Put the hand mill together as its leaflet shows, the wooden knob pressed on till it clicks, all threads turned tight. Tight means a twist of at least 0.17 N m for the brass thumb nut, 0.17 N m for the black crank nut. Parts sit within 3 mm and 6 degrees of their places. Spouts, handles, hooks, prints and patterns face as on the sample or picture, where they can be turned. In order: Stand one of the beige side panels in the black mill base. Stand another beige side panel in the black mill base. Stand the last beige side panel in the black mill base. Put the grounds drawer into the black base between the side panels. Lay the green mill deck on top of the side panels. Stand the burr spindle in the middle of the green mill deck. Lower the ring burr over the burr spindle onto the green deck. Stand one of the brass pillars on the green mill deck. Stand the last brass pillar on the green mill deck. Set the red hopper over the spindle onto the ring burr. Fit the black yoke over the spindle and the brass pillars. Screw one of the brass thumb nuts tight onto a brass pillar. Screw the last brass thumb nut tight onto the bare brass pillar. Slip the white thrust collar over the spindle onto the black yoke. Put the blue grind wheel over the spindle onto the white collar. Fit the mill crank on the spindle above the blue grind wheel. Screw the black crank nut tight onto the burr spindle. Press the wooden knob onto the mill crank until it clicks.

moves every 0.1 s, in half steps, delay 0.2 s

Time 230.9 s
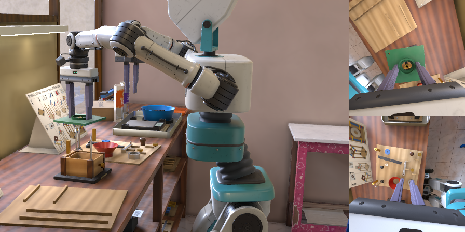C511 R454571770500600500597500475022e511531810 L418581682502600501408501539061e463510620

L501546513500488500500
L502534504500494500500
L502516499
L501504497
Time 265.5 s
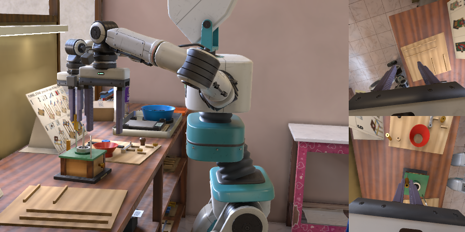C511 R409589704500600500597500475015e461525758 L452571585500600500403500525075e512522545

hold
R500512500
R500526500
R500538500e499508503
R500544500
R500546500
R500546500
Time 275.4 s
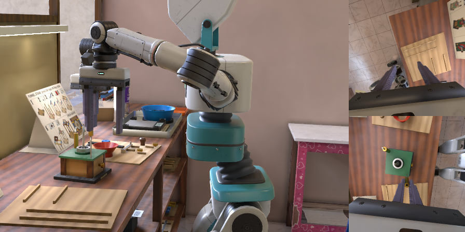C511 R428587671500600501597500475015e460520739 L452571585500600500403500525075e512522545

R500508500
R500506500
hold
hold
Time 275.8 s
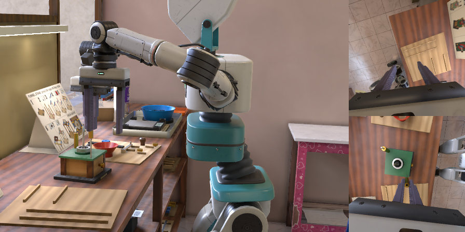C511 R428589671500600501597500475015e460521739 L452571585500600500403500525075e512522545

hold
R500512500
R500526500
R500538500
R500544500
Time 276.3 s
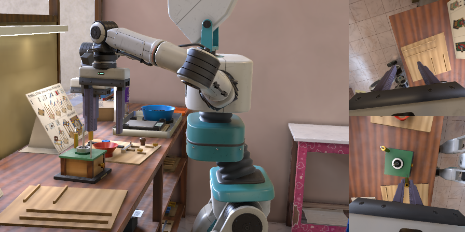C511 R428591671500600501597500475015e459522739 L452571585500600500403500525075e512522545

R500546500
R500546500
R500536500
R500526500
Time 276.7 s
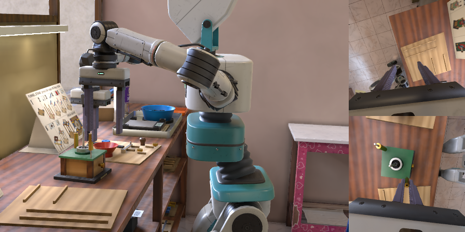C511 R428601671500600501597500475015e458526739 L452571585500600500403500525075e512522545

R500518500
R500514500500500500516
hold
hold
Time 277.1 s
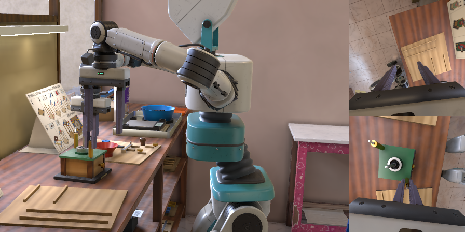C511 R428606671500600501597500475015e457529739 L452571585500600500403500525075e512522545

hold
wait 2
R500484500
R500466500
R500444500
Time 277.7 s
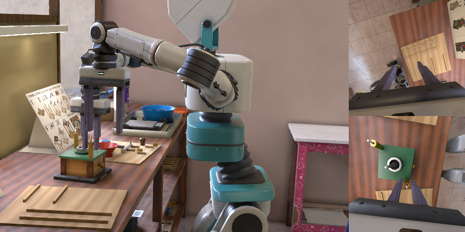C511 R428607671500600501597500475031e457530739 L452571585500600500403500525075e512522545

R500428500500500500540
R501416502500500500540
R500412504500500500540
R501430517500500500540e515462511
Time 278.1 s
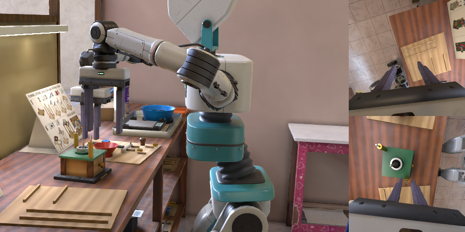C511 R428598671500600501597500475031e459524739 L452571585500600500403500525075e512522545

R501456534500500500540
R502488558500502500540
R503512579499502498540
R502528592499502498540
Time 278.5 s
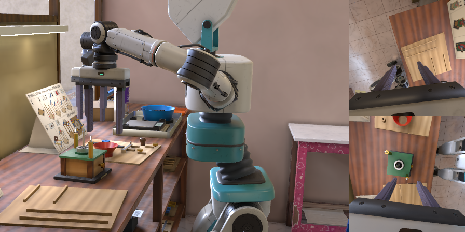C511 R428580675499600500597501475071e462517742 L452571585500600500403500525075e512522545

R503534596502502499540
R504536598502502499540
R504534598502502499537
R504532598
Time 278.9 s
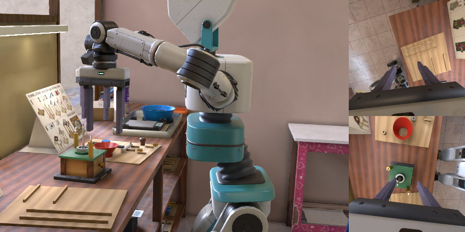C511 R429585694500600500596500473084e464519760 L452571585500600500403500525075e512522545

R503534596e537516573
R502534597500502500500
R503532596
R504534598
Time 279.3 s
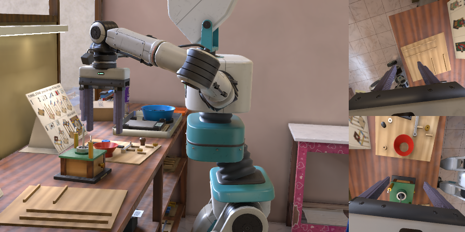C511 R429593715500600500596500472121e471524778 L452571585500600500403500525075e512522545

R503536596502502499500
R503540590
R501548580500502500500
R502556558e526522526
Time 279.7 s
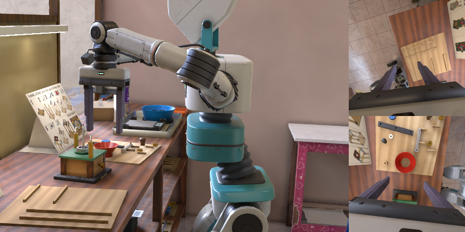C511 R430600737500600500596500471121e481530792 L452571585500600500403500525075e512522545

R501562532502502499500e509520511
R499552513e498512501
R500536504e497508499
R500516500e501508502
